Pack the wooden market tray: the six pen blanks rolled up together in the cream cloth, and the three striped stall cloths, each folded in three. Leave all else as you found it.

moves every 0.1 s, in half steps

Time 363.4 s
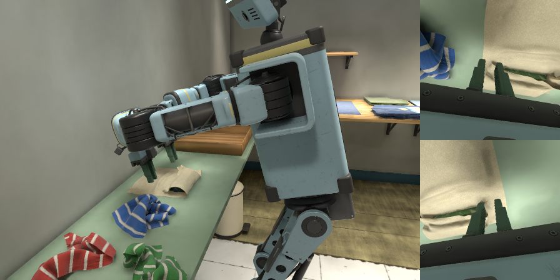C519 R456624550524597494528499596018e503553598 L441623502523597494528499596018e453554434

R488492502503500516500 L487492505505500513500
R492496502 L495496503502500508500
R498498500500500502500
R500500500
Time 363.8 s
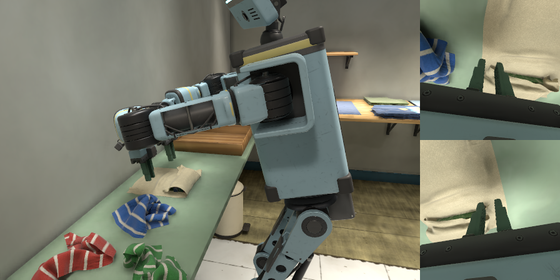C519 R455623551517598496528499596018e504552600 L439622503516599496528500596018e453553433

hold
hold
hold
R482504504502500508510 L485504505502500508510e498492502
R465508509505500515500e495492497 L468508511505500515500e499492504
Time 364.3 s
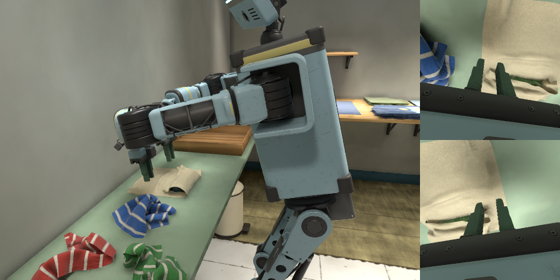C519 R452624551513599497528499596028e503552600 L437622503512599497528500596027e453552433

R449510511507500523500e494492493 L453510518507500523500e499496506
R435512514509500531500e494498493 L443512522508500529500e500498508
R432514517509500533500e494502493 L438512524509500533500
R434514516509500531500e494504491 L439516523509500531500
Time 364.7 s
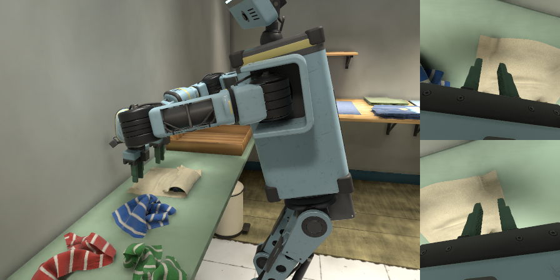C519 R438627555491600504528499596028e502551598 L424625508491600503528500596028e453552435

R441526511505500522500e492512481 L447530519507500521500
R455540508502500510500 L460542515504500509500
R474542503501500504500 L477542509
R490532500 L491534504500500502500
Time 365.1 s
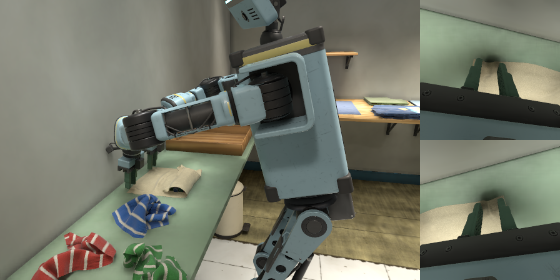C519 R430634556484599505528499596028e500555593 L417633511484599505528500596028e454556440

R498518500 L500518500
L502506500
hold
hold
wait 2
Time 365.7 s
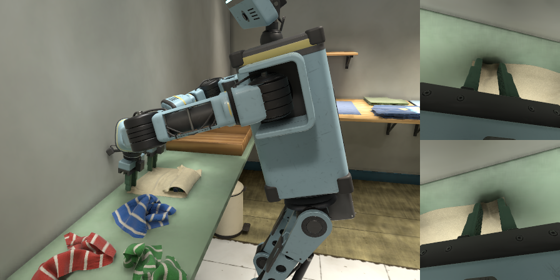C519 R430636556484599505528499596028e500556592 L417635511483598505528500596028e455557440

hold
L500502498
R500504500 L500504498
R500506500 L498504500
R500506500 L498504502
